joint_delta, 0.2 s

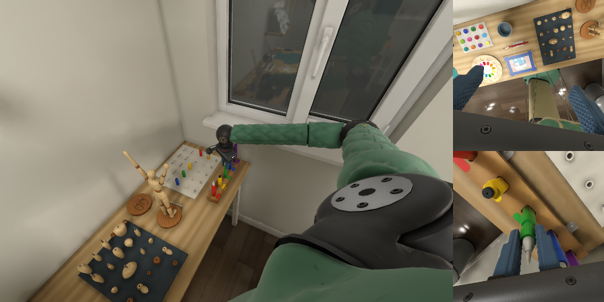R joints 39 64 -61 104 65 -77 -51, 665 -447 906, 0 0 -100, 100 -4 0, 19. L joints 144 61 -114 120 123 -99 56, 563 308 1551, 0 0 -100, 0 -100 0, 110. Torso joints 888. Base. Head -37 43. Camera 128 -51 1651, 58 -43 -69, -60 -80 0

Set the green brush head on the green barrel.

R498498499497498503499481 B500500500
